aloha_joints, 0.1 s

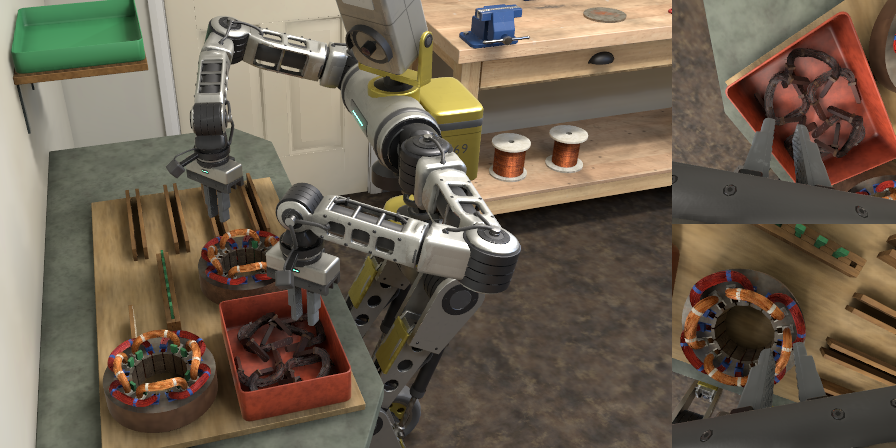R joints 108 13 -104 95 -73 79 40, 406 6 160, 0 0 -100, 63 -78 0, 21. L joints 91 91 -81 124 96 -99 -100, 309 379 172, 0 0 -100, 72 -69 0, 21. Torso joints 398. Base. Camera 509 1409 1028, -20 -81 -54, -97 25 -1
[1.592, 1.596, -1.409, 2.172, 1.679, -1.724, -1.748, 0.19, 1.887, 0.223, -1.816, 1.665, -1.275, 1.373, 0.692, 0.19, 0.398, 0.000, 0.000, 0.000]

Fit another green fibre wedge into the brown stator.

[1.592, 1.597, -1.409, 2.172, 1.679, -1.724, -1.748, 0.19, 1.856, 0.186, -1.848, 1.408, -1.256, 1.400, 0.789, 0.19, 0.398, 0.000, 0.000, 0.000]
